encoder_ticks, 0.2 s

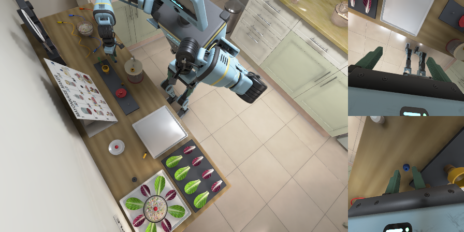R joints 139 66 -119 122 -87 78 104, 422 -324 897, -1 0 -100, 78 63 -1, 30. L joints 158 48 -92 105 124 -109 62, 412 240 1184, 0 0 -100, 0 -100 0, 110. Torso joints 392. Base. Camera 774 469 1819, -34 -20 -92, -70 71 10
3634,2802,698,3432,1060,2939,3233,30,3840,2597,1000,3242,3454,812,2753,110,392,0,0,2048

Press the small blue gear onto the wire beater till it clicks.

3636,2802,685,3432,1052,2928,3221,30,3840,2597,1000,3242,3454,812,2754,110,391,0,0,2048
